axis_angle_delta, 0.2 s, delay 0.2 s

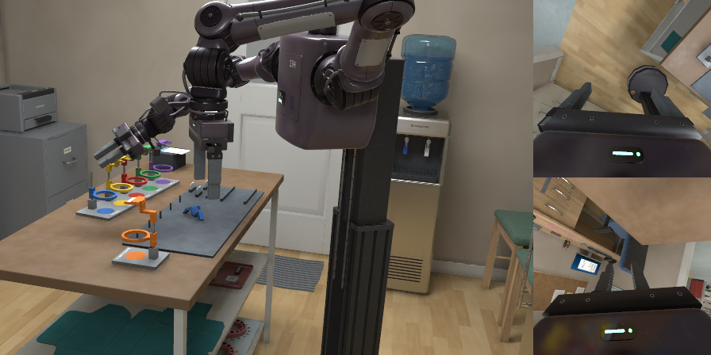R 583 -311 220, 84 5 -55, -29 89 -36, 31. L 423 375 352, 0 0 -100, 0 -100 0, 110. Base. Camera 643 1362 661, -31 -91 -28, -95 31 5

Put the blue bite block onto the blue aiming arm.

right position: -4.1 -2.6 -1.0; rotation: -0.33 0.23 0.92 29.9
left position: 0.0 0.0 0.0; rotation: -0.63 -0.76 -0.11 0.1
base: 0.0 0.0 0.0
